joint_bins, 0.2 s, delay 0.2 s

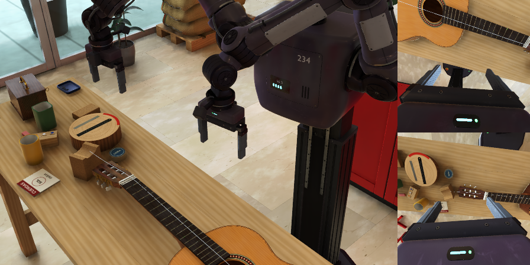R joints 8 135 -16 107 -70 41 104, 354 -502 1136, 0 0 -100, 0 100 0, 110. L joints 155 -5 -128 110 -26 48 -149, 371 -57 1105, 0 0 -100, 0 -100 0, 110. Torso joints 754. Base. Camera 1173 591 1853, -61 -55 -56, -64 76 -5

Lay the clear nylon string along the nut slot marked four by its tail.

126 126 126 129 134 123 115 178 128 128 128 128 128 128 128 255 128 128 128 128
